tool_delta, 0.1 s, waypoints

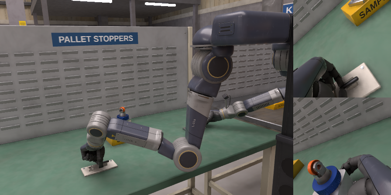R 261 418 1191, -82 42 -39, -43 0 90, 59, tips 15 9 125, 24 84 126, 6 84 125, -10 42 56, -22 42 51. L -204 444 800, 0 100 0, 49 0 -87, 0, tips 18 -35 105, 19 -54 107, 6 -43 71, -10 -40 63, -21 -39 57. Base. Camera 455, -1 22 98, 100 4 0

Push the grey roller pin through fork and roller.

R500500500500500500485t500514499i500494500m501491499r500500500l501499501 L500500499499499501501t500496499i501505498m500500495r500500495l500500496 B500500500
